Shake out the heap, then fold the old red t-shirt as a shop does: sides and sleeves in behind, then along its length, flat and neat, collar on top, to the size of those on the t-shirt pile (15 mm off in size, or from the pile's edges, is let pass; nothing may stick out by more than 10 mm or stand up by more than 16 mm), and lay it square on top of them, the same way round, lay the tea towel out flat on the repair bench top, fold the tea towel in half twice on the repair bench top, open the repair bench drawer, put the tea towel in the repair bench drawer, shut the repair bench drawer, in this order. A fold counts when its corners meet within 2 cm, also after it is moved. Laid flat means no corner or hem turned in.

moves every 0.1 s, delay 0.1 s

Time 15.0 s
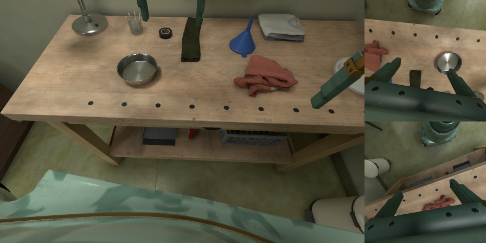C561 R569555287500600501402500518110e628523252 L492552344500600500402500519110e426509317 E511561

hold
E492490
E474465
E451433
E433407
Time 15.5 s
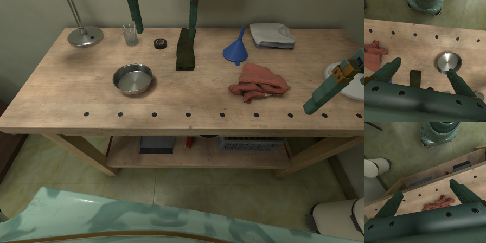C557 R565557290500600501401500512110e627524258 L486553342500600500401500513110e421510311 E507556

E427400
E437414
E459444
hold
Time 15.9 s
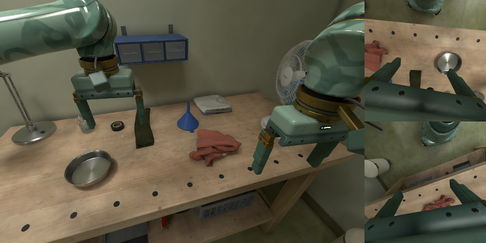C534 R546565303500600501401500483110e614532290 L455561329500600500401500484110e402518281 E491534

hold
hold
hold
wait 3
B502496501
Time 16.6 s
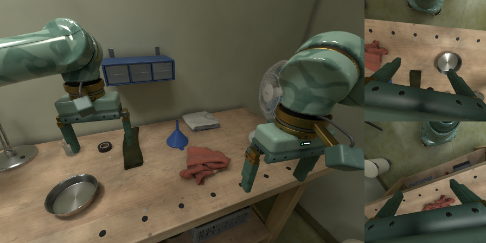C530 R543566304500600501402500479110e611534294 L450563327500600500402500480110e399519276 E488530

B506489504
B510480506
R502501502 L502500502 B514473508
L502500501 B518466510
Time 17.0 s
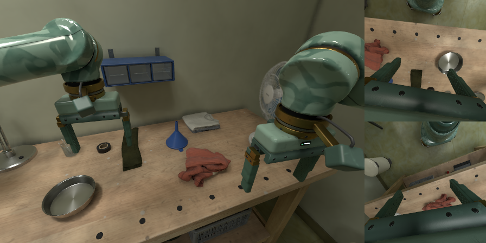C530 R543566304500600501402500479110e613534296 L451563327500600500402500480110e401519278 E488530

B520461512
B522457514
B524454515
B526451515
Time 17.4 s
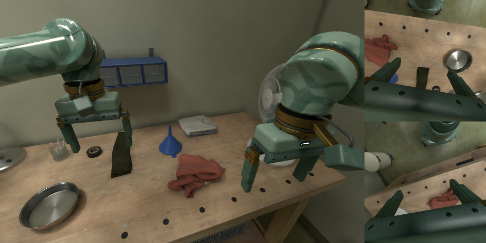C530 R543566304500600501402500479110e611534295 L450563327500600500402500480110e400519276 E488530

B526451515
B525453514
B523456513
B521459513
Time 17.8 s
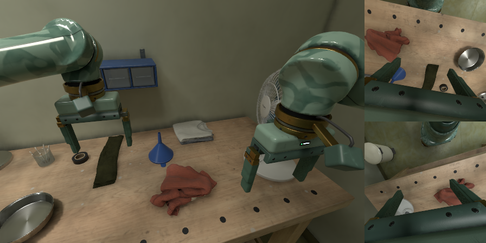C530 R543566304500600500402500479110e611534294 L450563327500600500402500480110e399519276 E488530

B519464512
B515470509
B511477506
B508485504
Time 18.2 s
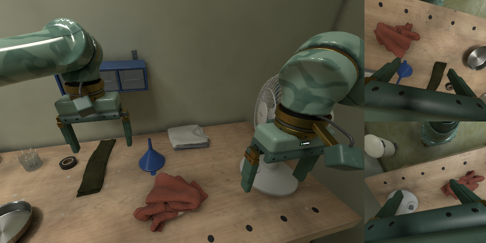C530 R542566304500600500402500479110e611534294 L450563327500600500402500480110e399519276 E488530

hold
hold
hold
R500499498
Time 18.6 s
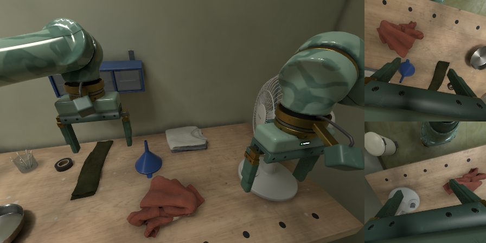C530 R543566304500600500402500479110e611534294 L450563327500600500402500480110e399519276 E488530

hold
hold
hold
hold
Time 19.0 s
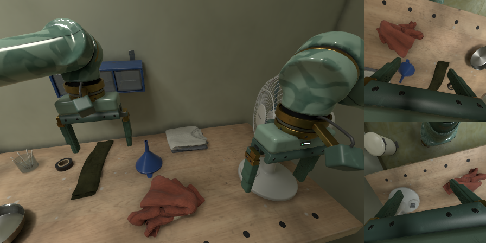C530 R543566304500600500402500479110e611534294 L450563327500600500402500480110e399519276 E488530

hold
hold
E503506
E516526
E532553
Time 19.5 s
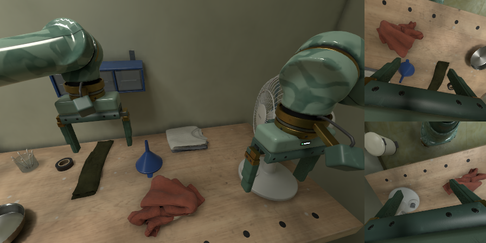C531 R543566304500600501402500479110e612534294 L451563327500600500402500480110e400519276 E488530

E544573
E543572
E530550
hold
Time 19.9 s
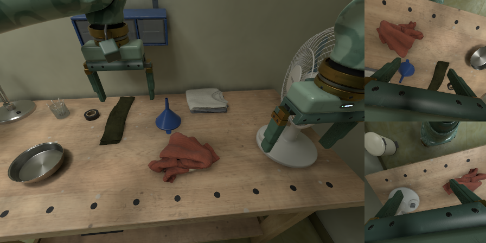C545 R554561299500600501400500494110e620528278 L466557335500600500400500495110e408514293 E497545

hold
hold
hold
hold
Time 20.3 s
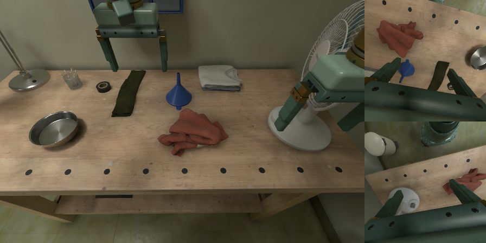C550 R558559297500600501400500500110e623526272 L472555338500600500400500501110e412512299 E500550

hold
L501506499500501497495
L502513499500501493486
L502520499499502490500
L503525499499502487476
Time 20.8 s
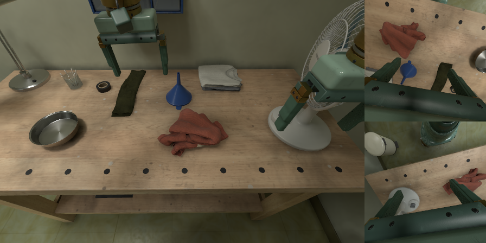C550 R558559297500600501400500500110e623526272 L473559338507600500400507502110e409515299 E500550

L504528499499503486500
L504528499499503486479
L504527498498503486500
L504527498498502485490
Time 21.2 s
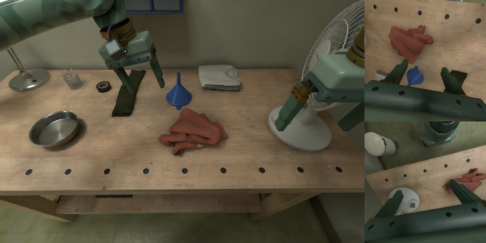C550 R558559297500600501400500500110e623526272 L475571338527596497404527506077e402529299 E500550

L504527498499502485500
L503527498499503486490
L503527498499503486500
L504527499499502486491
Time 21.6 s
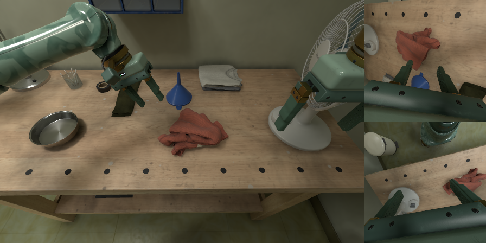C550 R558559297500600501400500500110e623526272 L476583337547588493412548509057e395544296 E500550

L504527499499502486500
L503526498499503485490
L503526498499503485500
L503525498499502486496
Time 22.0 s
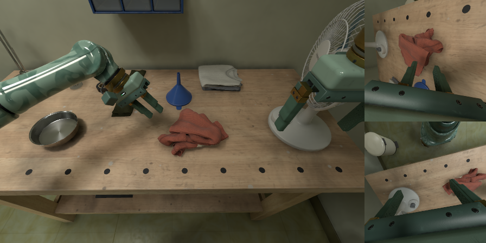C550 R558559297500600501400500500110e623526272 L478595337565575489426566511038e392558291 E500550

L502520499499501489500
L502514499499501492500
L501507499
hold
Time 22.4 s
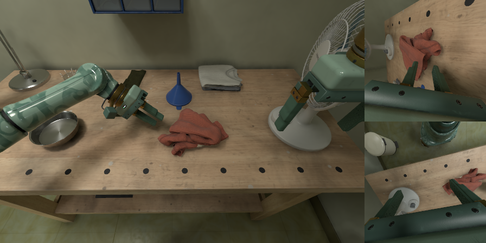C550 R558559297500600501400500500110e623526272 L479603336575565487436576511034e392567287 E500550

hold
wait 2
L503503499
L505506498500501500503
L508509497
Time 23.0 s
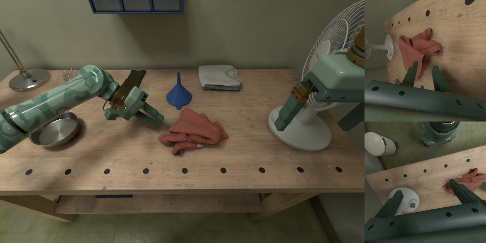C550 R558559297500600501400500500110e623526272 L480604336575564487437576511034e393568287 E500550

L511510497
L512508497
L513504497
L514502497
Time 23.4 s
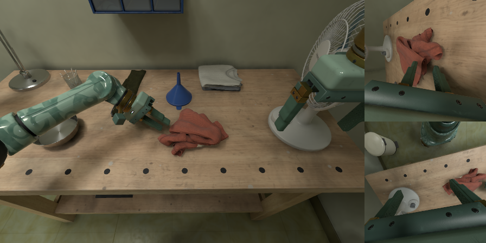C550 R558559297500600501400500500110e623526272 L484608335575564486437576512037e395571287 E500550

L515501497
L516500496
L516500496
L513500497
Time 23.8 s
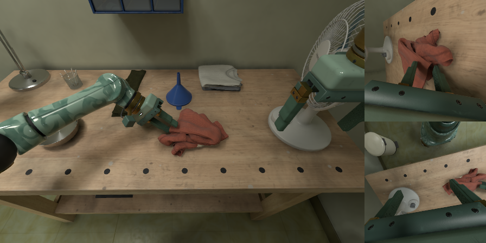C550 R558559297500600501400500500110e623526272 L491608334575565486437576512037e399572289 E500550

L510499498
L505499499
hold
hold
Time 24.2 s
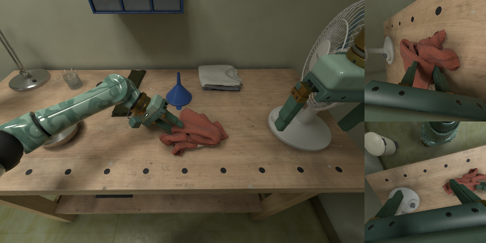C550 R558559297500600501400500500110e623526272 L495608333575565486436576512037e401572290 E500550

L500500499500500499491
L499500499500500499482
hold
L500499500500500500490
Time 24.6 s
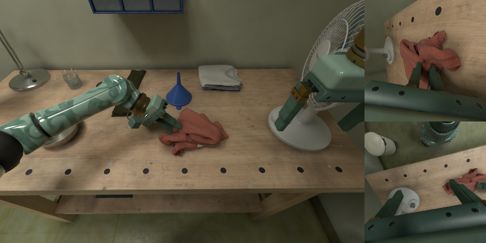C550 R558559297500600501400500500110e623526272 L494609333576564486437577512019e401573290 E500550

hold
L500500500500500500495
hold
hold
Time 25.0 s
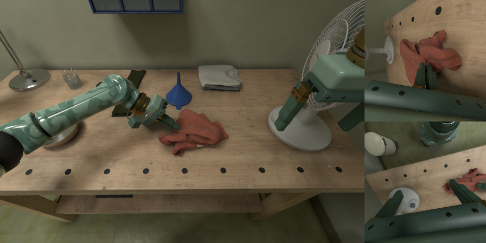C550 R558559297500600501400500500110e623526272 L494609333576564486437577512004e401573290 E500550

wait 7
L499499499
hold
hold
L500499500500499500500
hold
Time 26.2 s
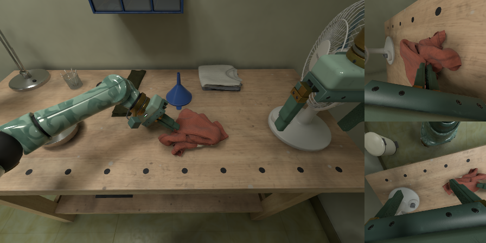C550 R558559297500600501400500500110e623526272 L494608333576564486437577512004e401573290 E500550

hold
L501492498
L503482498
L506471497
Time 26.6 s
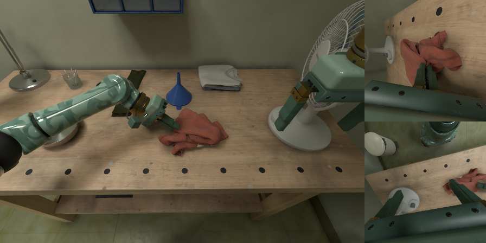C550 R558559297500600501400500500110e623526272 L495607333576564487437577511004e400572290 E500550

L507464497
L507462496
L506463496501501501500
L504465496503502502500
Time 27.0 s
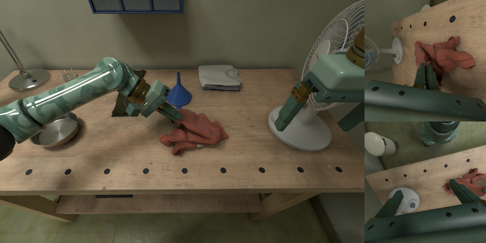C550 R558559297500600501400500500110e623526272 L497593332576564487437577511004e400565293 E500550

L502468496506504503500
L501471497509507504500
L501472496511509505500
L500473496512509505500
